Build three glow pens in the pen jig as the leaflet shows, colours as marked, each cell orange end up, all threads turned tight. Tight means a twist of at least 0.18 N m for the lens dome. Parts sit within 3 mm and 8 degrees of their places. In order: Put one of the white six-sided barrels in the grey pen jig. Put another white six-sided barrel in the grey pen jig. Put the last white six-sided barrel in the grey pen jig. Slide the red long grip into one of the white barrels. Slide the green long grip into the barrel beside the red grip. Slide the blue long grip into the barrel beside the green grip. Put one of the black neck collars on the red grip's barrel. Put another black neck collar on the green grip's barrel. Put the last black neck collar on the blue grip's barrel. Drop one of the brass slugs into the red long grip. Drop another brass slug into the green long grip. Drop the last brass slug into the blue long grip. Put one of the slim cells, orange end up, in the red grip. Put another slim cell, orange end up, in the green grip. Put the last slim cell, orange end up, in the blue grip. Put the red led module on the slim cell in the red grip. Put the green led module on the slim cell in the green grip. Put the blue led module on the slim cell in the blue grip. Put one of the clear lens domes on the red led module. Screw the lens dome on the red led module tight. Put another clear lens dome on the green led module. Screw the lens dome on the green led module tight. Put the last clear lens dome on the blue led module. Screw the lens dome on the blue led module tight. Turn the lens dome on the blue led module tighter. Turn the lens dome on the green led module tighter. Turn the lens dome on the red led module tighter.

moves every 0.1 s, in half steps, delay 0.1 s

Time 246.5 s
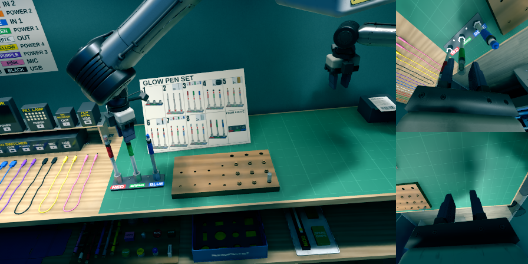C534 R613634504500600500600500508032e682579461 L428643466500600500562500421033e447556396

L591464488500470500500
L605476485500464500500
L606488484500462500500
L605500485501462499500
L605514485500462497500
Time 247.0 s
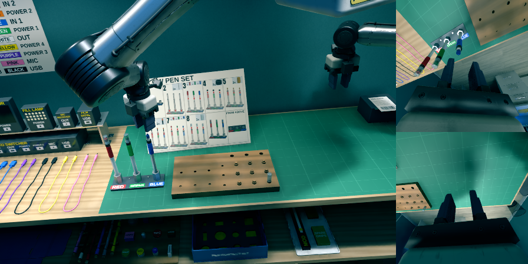C534 R613634504500600500600500508032e682579461 L449632462499600500580501440033e448553387

L604528486499462499500e530536491
L602538485499462499500e538546494
L601542486500462500500
L599546485500462500500
L601546486500464500500
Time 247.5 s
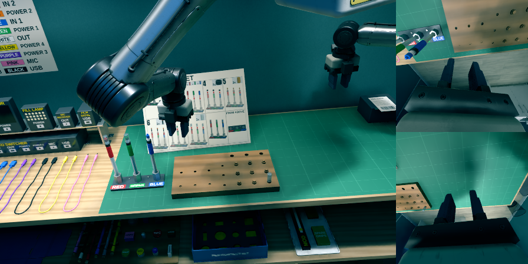C534 R613634504500600500600500508032e682579461 L475639458500600500596500470033e457564384

L601546486500464500500
L599546485500462500500
L598546486500462500500
L599546485501462499500
L599546485501462499500
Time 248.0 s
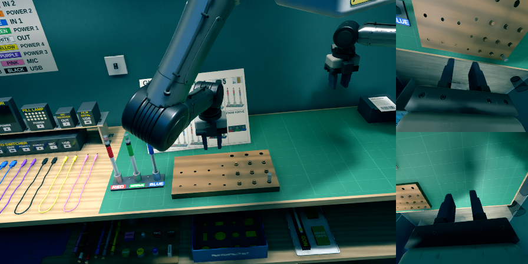C534 R613634504500600500600500508032e682579461 L501651453500600500600500504033e475578381

L599546485500462500500
L599546488500464500500
L599544488500464500500
L598546484500462500500
L596546485500462500500
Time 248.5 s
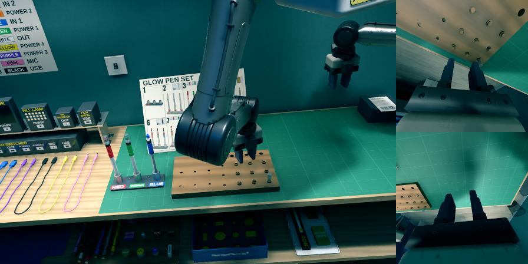C534 R613634504500600500600500508032e682579461 L526663449500600500593500536033e498587379

L579544487500470500500
L550544494500482500500
L520534498500492500500
L506518500
hold
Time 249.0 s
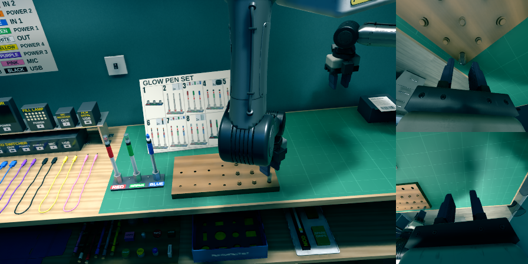C534 R613634504500600500600500508032e682579461 L543674446500600500583500556033e516591379

hold
hold
L497516500
L497532500
L497536500
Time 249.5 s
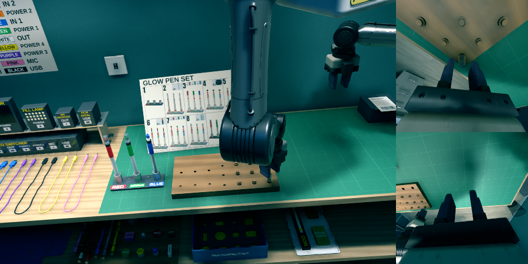C534 R613634504500600500600500508032e682579461 L543677446500600500583500556033e516591380

L500530500
L500518500
hold
hold
hold
L500500500500500500479
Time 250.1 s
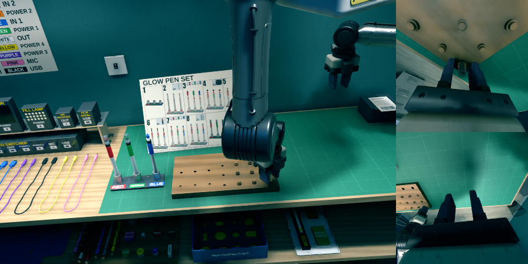C534 R613634504500600500600500508032e682579461 L543682447500600500583500556033e517592382

hold
hold
hold
hold
hold
L496488501500498500500
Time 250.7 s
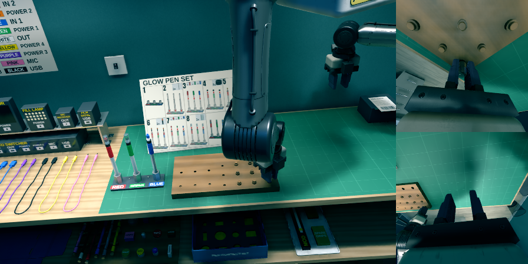C534 R613634504500600500600500508032e682579461 L543682447500600500583500556016e517592382

L490464501500494500495e485494484
L472452502500484500500
L449456507500474500500
L435464510500466500500
L429468513500462500500
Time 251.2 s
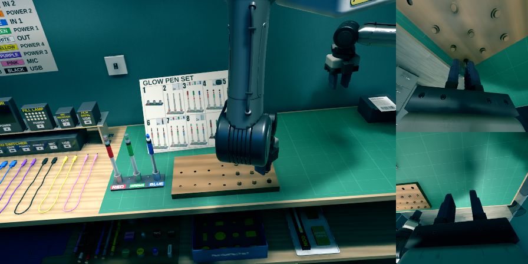C534 R613634504500600500600500508032e682579461 L535673448500600500574500567016e514591379

L429468513500462500500
L429468513500462500500
L430468511499462501500
L430468511499460501500
L429468513500462500500
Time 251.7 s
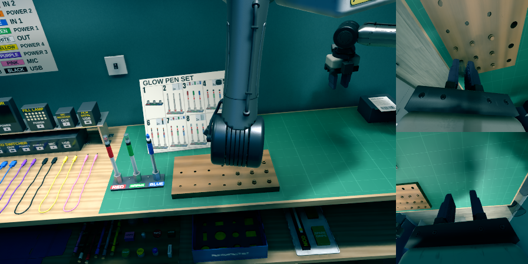C534 R613634504500600500600500508032e682579461 L517665451500600500547500588016e510589376

L429468513501462501500
L429468513501462501500e484498504
L430466511500462500500
L429466513499462501500
L430468511500462500500
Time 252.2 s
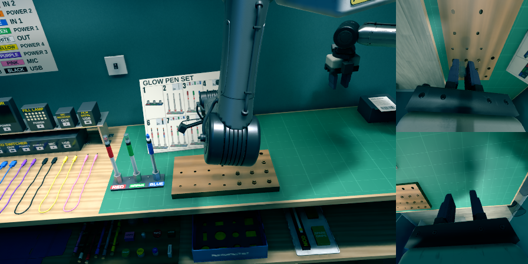C534 R613634504500600500600500508032e682579461 L499656455500600500515500599016e507589376

L430468514500462500500
L429468513500462500500
L429468513499462501500
L430468511500462500500
L429468513500462500500
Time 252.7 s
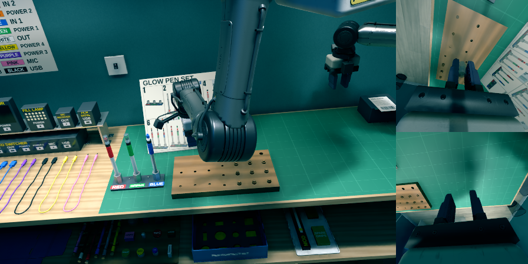C534 R613634504500600500600500508032e682579461 L483649458500600500484500599016e505590381

L429468513500462500500
L429466513499462501500
L429466513499462501500
L430468511500462500500e474502533
L430468511500462500500
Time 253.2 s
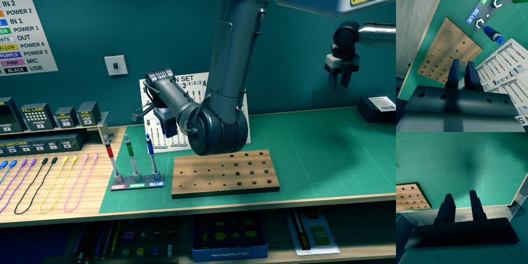C534 R613634504500600500600500508032e682579461 L463640462500600500449500586016e501591389

L429466513500462500500
L430468514500462500500
L443484510499468501500
L463512505499480501500
L483524502500490500500
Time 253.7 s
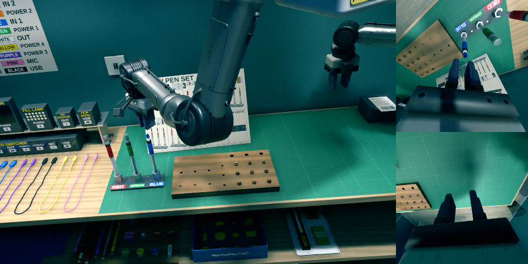C534 R613634504500600500600500508032e682579461 L447633465500600499425501566016e495591399

L494516503501496501500
L497504500
hold
hold
hold
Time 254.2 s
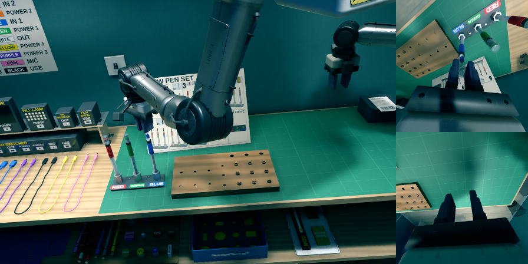C534 R613634504500600500600500508032e682579461 L445636466500600500423500564016e495591400

hold
L500502500
L501506501
L501510501
L500512500
L500512500
L500510500
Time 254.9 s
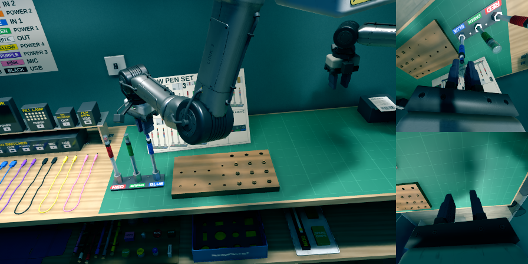C534 R613634504500600500600500508032e682579461 L445638466500600500423500564016e495591401

L500512500
L500512500
L500512500
L500512500
L500512500
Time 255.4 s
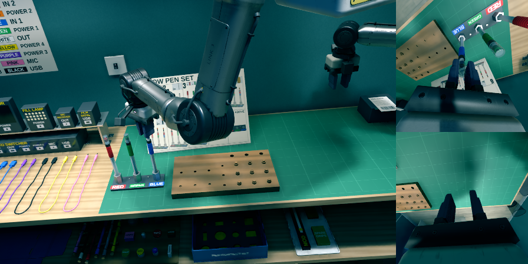C534 R613634504500600500600500508032e682579461 L445641466500600500423500564016e495592401

L500512500
L500508500
L500504500
hold
hold
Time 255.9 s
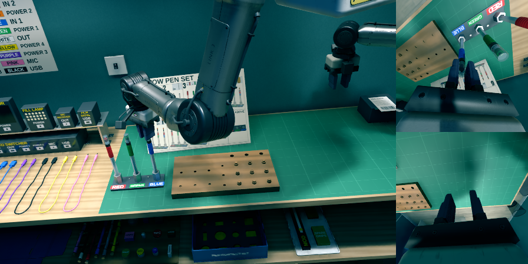C534 R613634504500600500600500508032e682579461 L445643466500600500423500564016e496592401

L500500500500530500500
L500500500500562500500
L500500500500590500500e447476465
L500500500500604500500
L500500500500612500500
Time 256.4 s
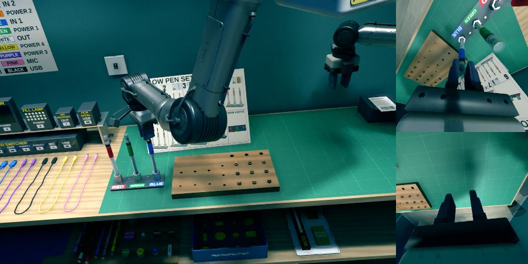C534 R613634504500600500600500508032e682579461 L445643466500600500452500588016e490589397

L500500500501614499500
L500500500500616500500
L500500500500614500500
L500500500500614500500
L499500499500616500500
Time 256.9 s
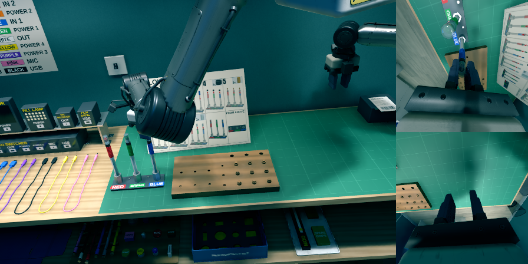C534 R613634504500600500600500508032e682579461 L445643466499600500549500587016e474580391

L500500500500616500500
L500500500500614500500
L500500500500614500500
L499500499500616500500
L497500500500616500500
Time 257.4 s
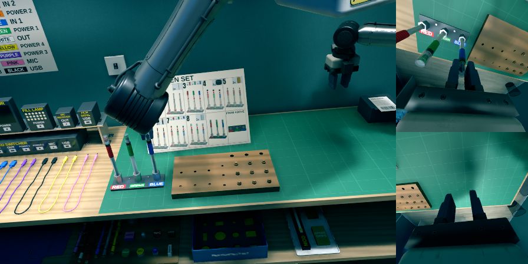C534 R613634504500600500600500508032e682579461 L446644466500600500600500503016e462571390

L500500500500616500500
L500500500500614500500
L500500500501614501500
L500500500501614501500
L500500500500616500500
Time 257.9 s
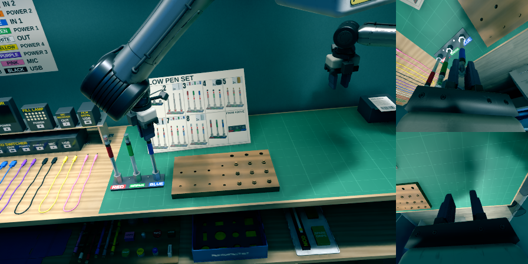C534 R613634504500600500600500508032e682579461 L445644466500600500555500416016e453563392

L499500501500616500500
L499500501500616500500
L500500500501614501500
L500500500501614501500
L500500500500616500500
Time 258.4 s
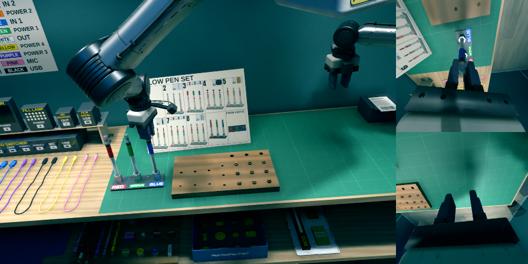C534 R613634504500600500600500508032e682579461 L445644466500600500457500410016e448557395

L499500501500614500500
L499500501500600500500
L500500500500580500500
L500500500500546500500
hold
